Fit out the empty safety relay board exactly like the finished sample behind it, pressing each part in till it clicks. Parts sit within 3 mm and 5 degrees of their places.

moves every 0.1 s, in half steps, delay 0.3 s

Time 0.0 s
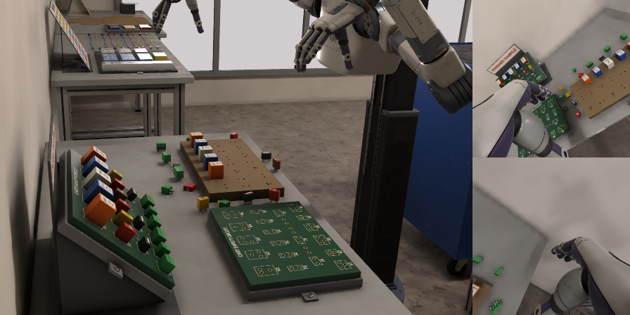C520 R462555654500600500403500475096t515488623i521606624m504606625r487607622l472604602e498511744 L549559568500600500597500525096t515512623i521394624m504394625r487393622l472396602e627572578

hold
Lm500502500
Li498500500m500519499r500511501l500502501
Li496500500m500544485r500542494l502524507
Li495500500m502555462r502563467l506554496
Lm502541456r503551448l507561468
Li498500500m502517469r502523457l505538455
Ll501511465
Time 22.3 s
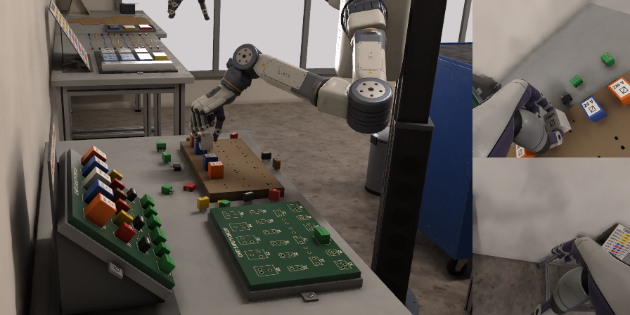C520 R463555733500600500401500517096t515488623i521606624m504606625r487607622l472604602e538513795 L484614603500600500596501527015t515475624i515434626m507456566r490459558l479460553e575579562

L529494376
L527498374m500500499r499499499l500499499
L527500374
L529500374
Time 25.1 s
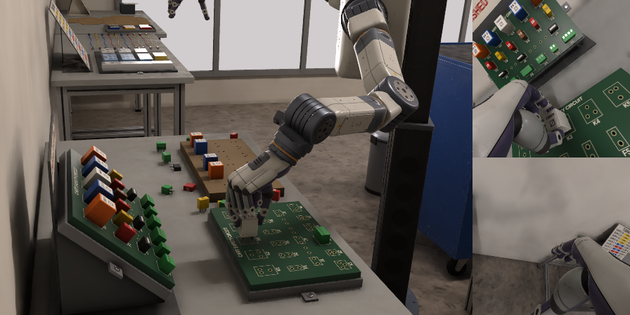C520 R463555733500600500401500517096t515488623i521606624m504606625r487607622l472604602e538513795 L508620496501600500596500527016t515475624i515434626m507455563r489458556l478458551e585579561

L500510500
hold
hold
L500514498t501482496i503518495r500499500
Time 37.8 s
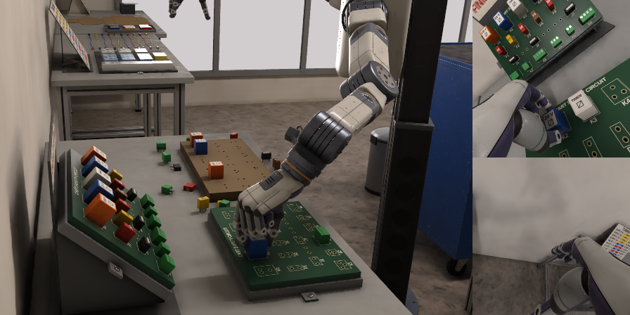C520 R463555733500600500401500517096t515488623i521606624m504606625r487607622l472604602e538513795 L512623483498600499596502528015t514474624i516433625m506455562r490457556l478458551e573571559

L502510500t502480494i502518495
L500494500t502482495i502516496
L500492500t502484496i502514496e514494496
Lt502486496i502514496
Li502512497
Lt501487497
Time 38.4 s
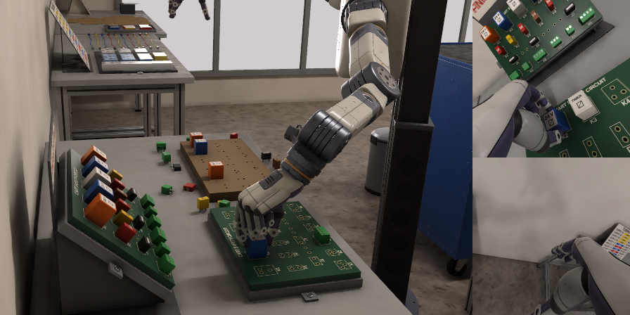C520 R463556733500600500401500517096t515488623i521606624m504606625r487607622l472604602e538513795 L512623483499600500596501528015t514474624i515432625m506455562r490457556l478458551e574572559

Lt501488497i501512497
L500496500t500494499i500506499
Lt500499500i499500500
L500498500t500502500i500498500
Lt500504500i500496500
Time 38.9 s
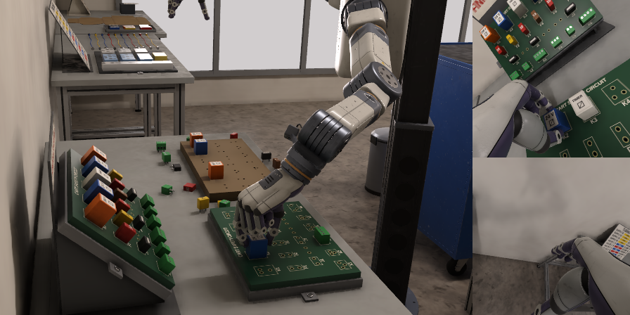C520 R463555732500600500401500517096t515488623i521606624m504606625r487607622l472604602e538513795 L512623483499600500596501528016t515474624i515432625m506455562r490457556l478458551e575571559

Lt501507500i501494500m500501503r500501502l500501501
Lm500501506r500502504l501502505
Lt500503500i500498500r500501503l500501504
Lm500500506r500501506l501502504
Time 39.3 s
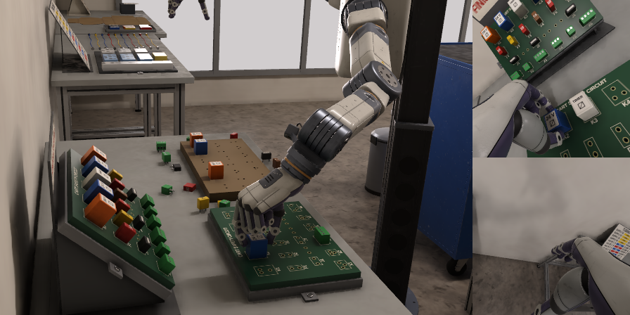C520 R463555733500600500401500517096t515488623i521606624m504606625r487607622l472604602e538513795 L512622483499600500596501528021t514478625i515429626m506455562r490457556l478458551e574571558

L500490502m500500506l500501504
L500470504m500501505r500501505l501501504
L495456523498500498500m500500502r500500502
L488456550494502499500m500500501r500500502
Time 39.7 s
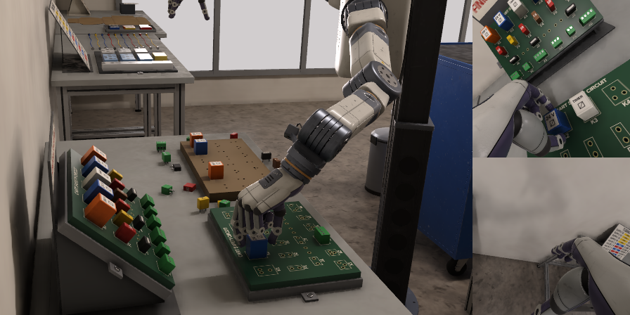C520 R463555733500600500401500517096t515488623i521606624m504606625r487607622l472604602e538513795 L512622483499600500596501528026t515482625i515425626m506456570r490459562l478461556e574571558

L483468579492502497500m500500501l500500501
L478476601490500497500
L474486616490500497500
L471494624490502497500
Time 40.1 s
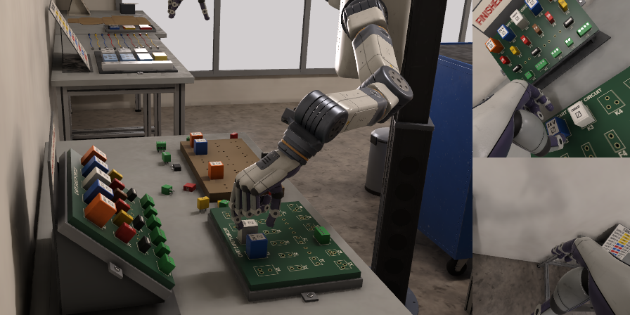C520 R463555733500600500401500517096t515488623i521606624m504606625r487607622l472604602e538513795 L511615489500600497596501527026t515482625i515425626m506456573r490460566l479461559e581573559

L469498629489502495500e545530521
L469500627489502495500e534520514
L469502629487502495500e524516511
L469502627488502497500e511512509
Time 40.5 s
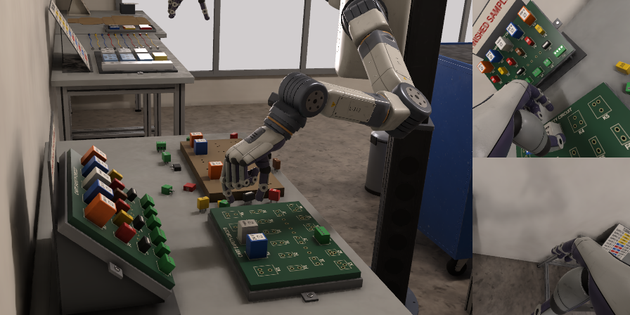C520 R463555733500600500401500517096t515488623i521606624m504606625r487607622l472604602e538513795 L506612511502599489596501527026t515482625i515425626m506457574r490460566l478461560e594583564

L469502629490502497500
L469502625490502497500
L469502623489502495500
L469502623487502495500
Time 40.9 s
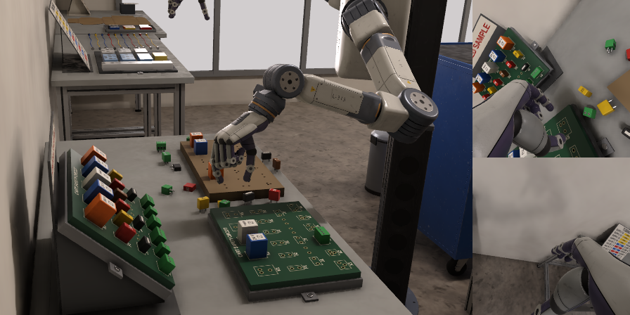C520 R463555733500600500401500517096t515488623i521606624m504606625r487607622l472604602e538513795 L500613535505598480596501526026t515482625i515425626m506457574r490460566l478461560e599586566

L474502616490500497500
L476506604492500497500
L481510589492500497500e452476484
L482514571494502497500
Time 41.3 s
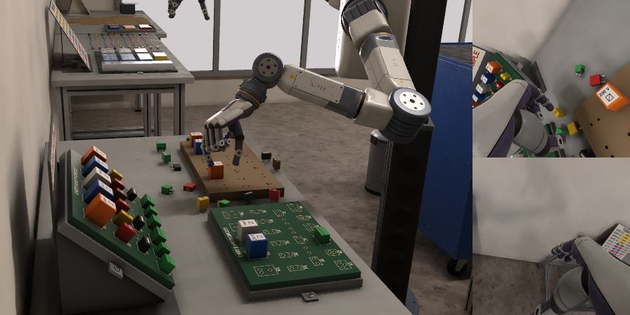C520 R463555733500600500401500517096t515488623i521606624m504606625r487607622l472604602e538513795 L495613559507596472597500525026t515482625i515425626m506457574r490460566l478461560e595586565

L486518552496502498500
L492520531
L498520514
L500512504500500500500
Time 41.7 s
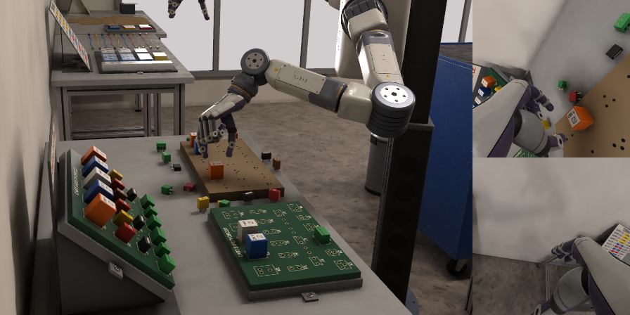C520 R463555733500600500401500517096t515488623i521606624m504606625r487607622l472604602e538513795 L491615575508594467597500525026t515482625i515425626m506457574r490460566l478461560e587582563

hold
hold
L502510502500498500500
L502522502
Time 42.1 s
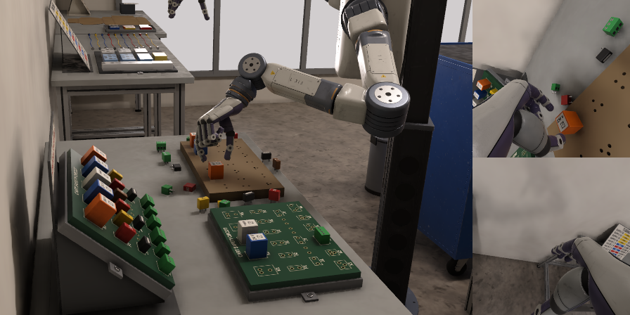C520 R463555733500600500401500517096t515488623i521606624m504606625r487607622l472604602e538513795 L490618577508594467597500525026t515482625i515425626m506457574r490460566l478461560e584583563

L504530502500498498500
L502528500
L500522500
L500516500
L500508500
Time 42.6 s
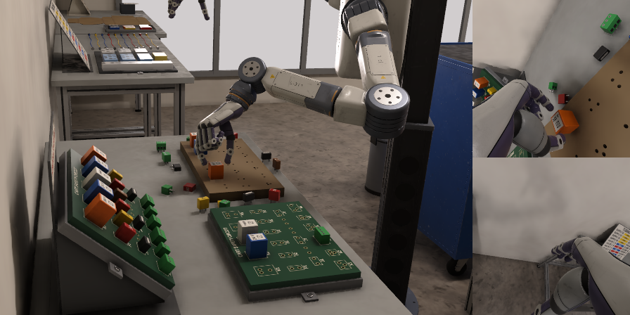C520 R463555733500600500401500517096t515488623i521606624m504606625r487607622l472604602e538513795 L491621578509594467597500526026t515482625i515425626m506457574r490460566l478461560e585584563

hold
hold
Lt500494500i500506500
hold
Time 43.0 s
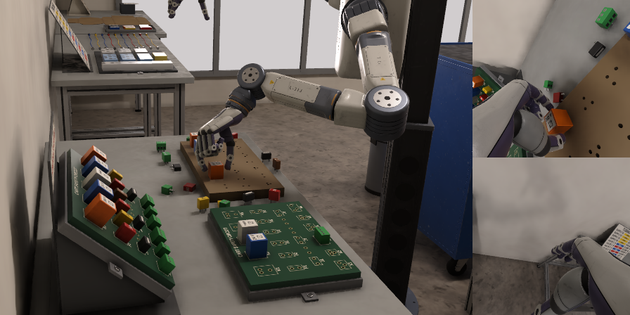C520 R463555733500600500401500517096t515488623i521606624m504606625r487607622l472604602e538513795 L491624578509594466596500526026t515482625i515425626m506457574r490460566l478461560e585585564

Lt500494500i500506500
Lt500495500i500506500
Lt500495500i500506500
Lt501495499i501506499
Lt501490497i501510497m500500497r500500497l501499498
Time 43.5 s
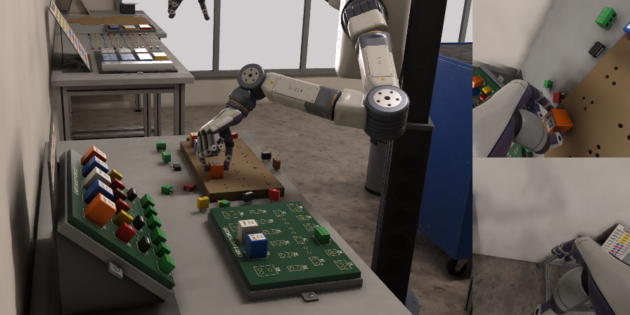C520 R463555733500600500401500517096t515488623i521606624m504606625r487607622l472604602e538513795 L491624578509594466597500526018t515476625i515430626m506457574r490460566l478461560e585585564

Lt501485495i502515495
Lt501485496m500500497r500500497l501500497
L500492500t501484496i502515496m500500497r500500497l501500497
L500482500m500500497
L500466500m500500497r500500497l500500498
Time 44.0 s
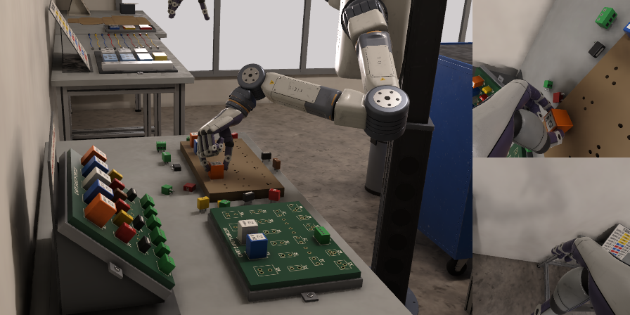C520 R463555733500600500401500517096t515488623i521606624m504606625r487607622l472604602e538513795 L491624578509594466597500526015t515475624i515433625m506457572r490460564l479460558e585585564

L502452496m500500497r500500497l500500498
L506434479
L511424456m500500497r500499497l500499498
L517432425
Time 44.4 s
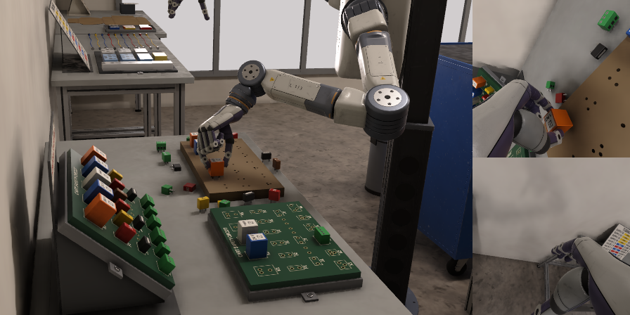C520 R463555733500600500401500517096t515488623i521606624m504606625r487607622l472604602e538513795 L491622578509594466597500526015t515475624i515433625m506457569r490460561l479460555e585584563

L524450398502498500500
L528474382m500499498r500499499l500499499e550512510
L529488376e546512511
L529496376498500500500e539508509
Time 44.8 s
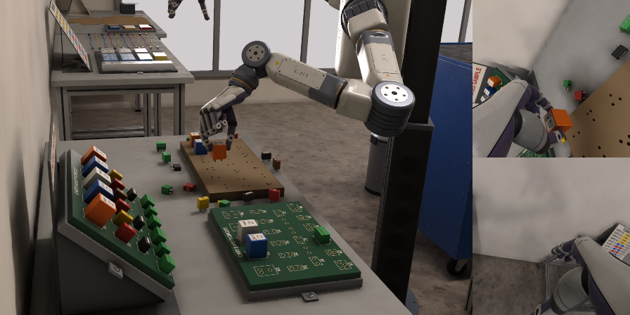C520 R463555733500600500401500517096t515488623i521606624m504606625r487607622l472604602e538513795 L493608570509594466597500526015t515474624i515433625m507456565r490459558l479460552e587582562

L529500378m500499499r499499499l500499499e529506507
L529500378e521502504
L529502376e512498501
L527500378e504492498
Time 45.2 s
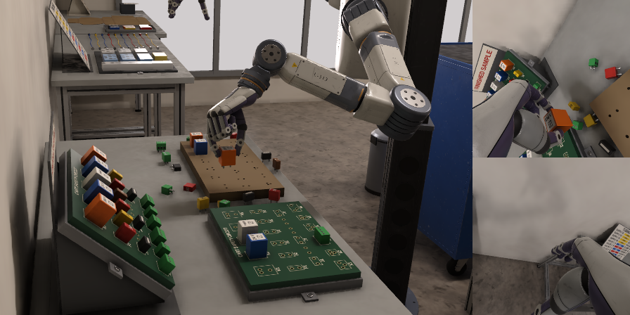C520 R463555733500600500401500517096t515488623i521606624m504606625r487607622l472604602e538513795 L498605547510594468596499527015t515474624i515433625m507455563r490458557l478459552e595584565

L527500378e497486492
L529500378
L529500378
L529498376
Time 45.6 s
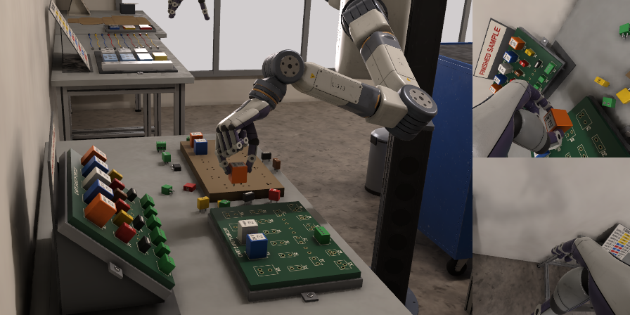C520 R463555733500600500401500517096t515488623i521606624m504606625r487607622l472604602e538513795 L504605523509594467596500527016t515474624i515433625m506455562r490458556l478458551e598584565

L527500378
L528508382
L524518386498500502500
L520532403
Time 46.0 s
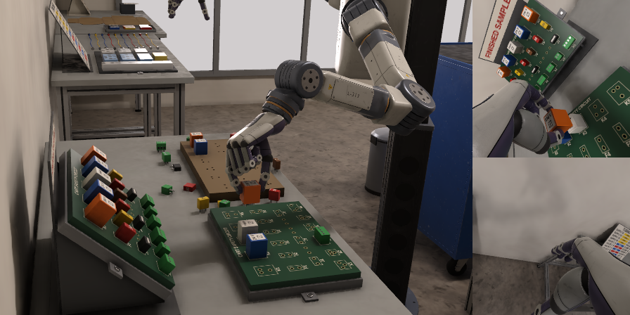C520 R463555733500600500401500517096t515488623i521606624m504606625r487607622l472604602e538513795 L509605499509594467596500527016t515474624i515433625m506455562r490458556l478458551e594580562

L517542421
L512548450
L506550469
L503542488
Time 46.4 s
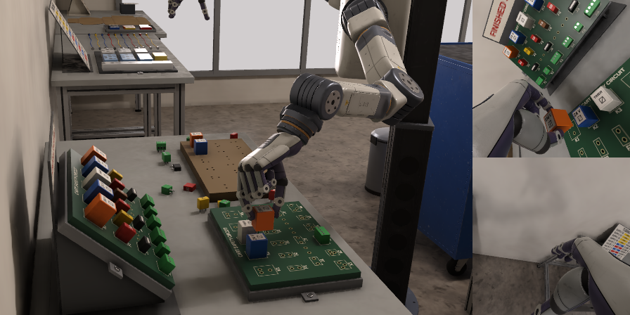C520 R463555733500600500401500517096t515488623i521606624m504606625r487607622l472604602e538513795 L514608477509594468596500527016t515474624i515433625m506455562r490458556l478458551e586573559

L500530496
L498514500500500500500
hold
L500500500
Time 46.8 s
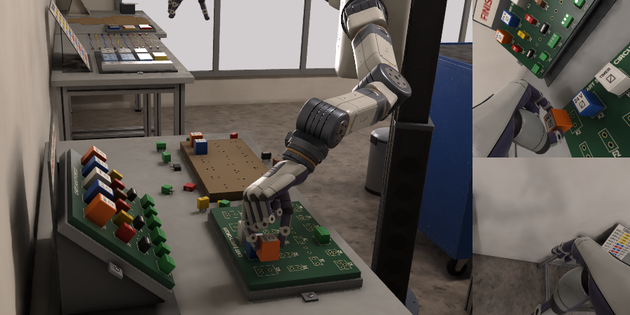C520 R463555733500600500401500517096t515488623i521606624m504606625r487607622l472604602e538513795 L516617470509594467596500527016t515474624i515433625m506455562r490458556l478458551e579572558

hold
hold
L500504500498502500500
L498506500496502498500
L498508500
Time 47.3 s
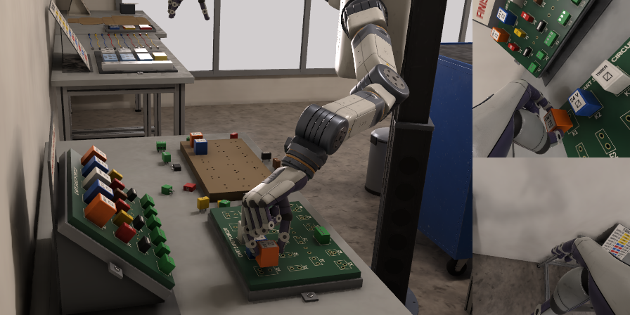C520 R463555733500600500401500517096t515488623i521606624m504606625r487607622l472604602e538513795 L516619470509594467596500527016t515474624i515433625m506455562r490458556l478458551e579572559

L500508500
L500512500
L500512500
L500510500
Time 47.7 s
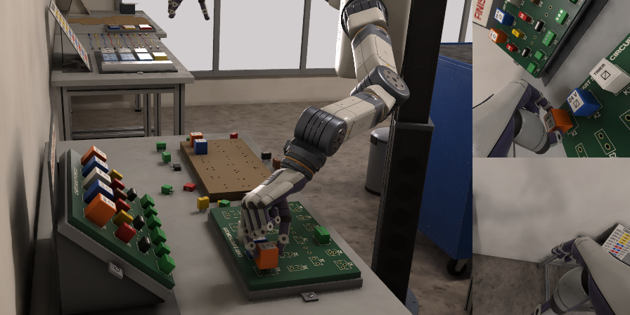C520 R463555733500600500401500517096t515488623i521606624m504606625r487607622l472604602e538513795 L516620470509593465597500526016t515474624i515433625m506455562r490458556l478458551e579573559

hold
hold
hold
L502514500t502479494i504522493
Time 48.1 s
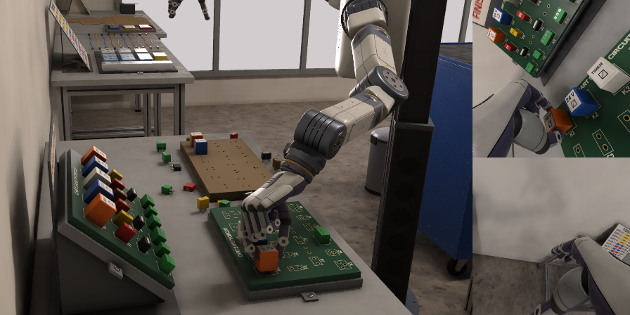C520 R463555733500600500401500517096t515488623i521606624m504606625r487607622l472604602e538513795 L516621470509593465597500526016t514474624i515433625m506455562r490458556l478458551e578573559

L502524500t502477493i504523492r500499500
L502532500t502476493i504523492
L502538498
L502536498
hold
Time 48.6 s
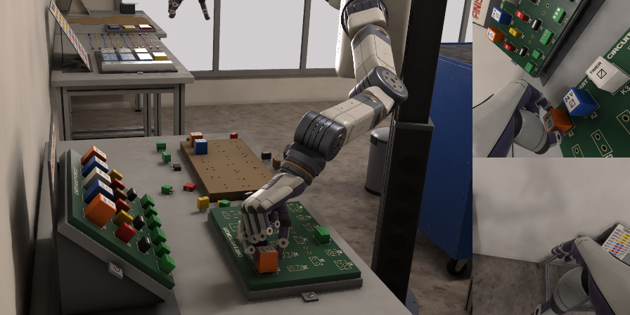C520 R463555733500600500401500517096t515488623i521606624m504606625r487607622l472604602e538513795 L516622470509593465597501526015t514474624i515433625m506455562r490457556l478458551e578574559

Lt504476493
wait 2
L502510498t503480494i503519494
L502496498t503482495i503517495e511490495
L502494498t503484496i503515496
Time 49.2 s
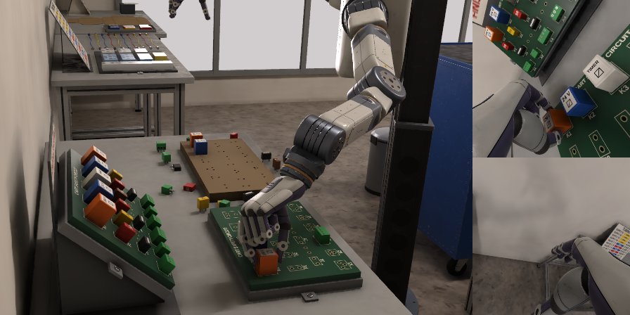C520 R463555733500600500401500517096t515488623i521606624m504606625r487607622l472604602e538513795 L516624470508593464597501526015t513474624i515434625m506455562r490457556l478458551e577574559

Lt501485497i502514497
Lt500486497i501513497
L500496502t500487497i501513497
Lt500488497
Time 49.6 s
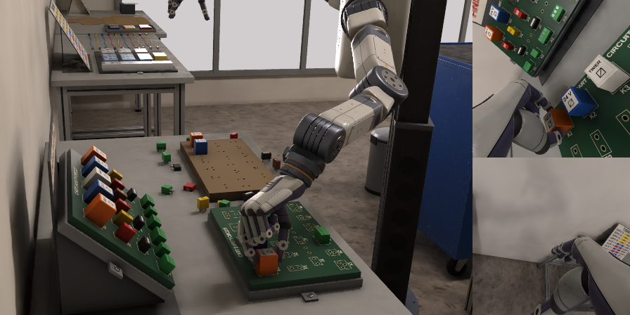C520 R463556733500600500401500517096t515488623i521606624m504606625r487607622l472604602e538513795 L516623470509593465597500526016t515475624i515433625m506455562r490457556l478458551e579573559

Lt500489498i502513497
L500498500t500494499i501506499
Lt500499500i500499500
L500500500t500502500i500498500
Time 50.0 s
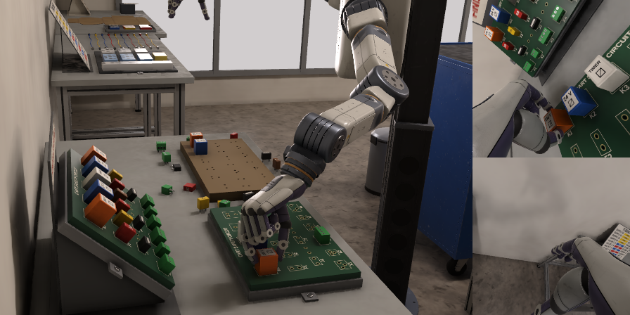C520 R463555733500600500401500517096t515488623i521606624m504606625r487607622l472604602e538513795 L516623470509593466597500526016t515474624i515433626m506455562r490457556l478458551e579573559

Lt500504500i500496500
Lt500506500i500494500m500501503r500501502l500501501
Lt500504500i500496500m500501506r500500504l501502505
Lt500501500r500501504l500501503
Lm500500506r500503504l501502505
